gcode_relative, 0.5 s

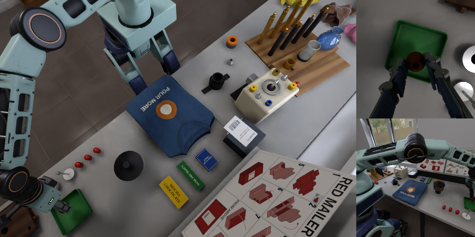R 407 -677 94, 15 -27 -95, -87 -49 0, 33. Base. Camera 651 -308 759, -29 22 -93, 68 73 -4

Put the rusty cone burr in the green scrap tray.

G91 G1 X-0.6 Y2.6 Z-22.6 A0.7 B0.2 C0.0 S25.0
